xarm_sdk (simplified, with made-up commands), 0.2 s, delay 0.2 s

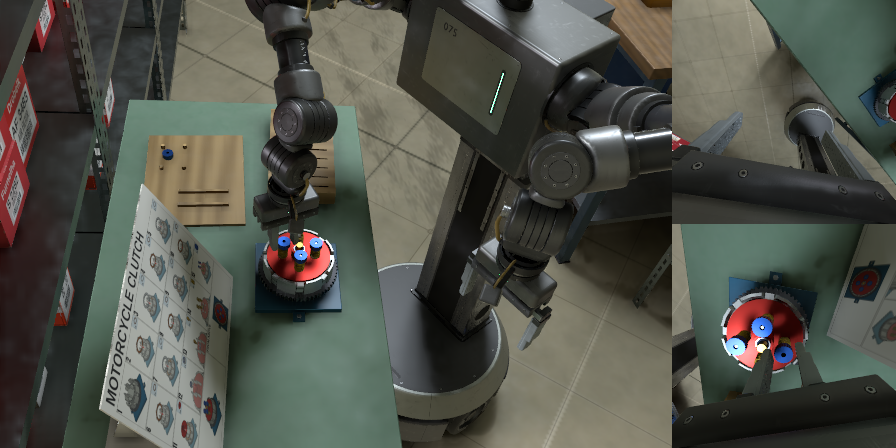R 536 -20 121, 0 0 -100, 98 -21 0, 31. L 448 390 293, 0 0 -100, 0 -100 0, 110. Camera 1080 665 1151, -47 -48 -74, -78 62 9
right.set_servo_cartesian([536.5, -20.5, 121.2, 179.9, 0.1, 77.9])
right.set_gripper_position(242)
left.set_servo_cartesian([447.8, 389.8, 292.9, -180.0, 0.0, 0.0])
left.set_gripper_position(850)

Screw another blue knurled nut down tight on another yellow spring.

right.set_servo_cartesian([536.1, -20.9, 121.8, 179.9, 0.1, 134.1])
left.set_servo_cartesian([447.6, 390.0, 293.1, -180.0, 0.0, 0.1])
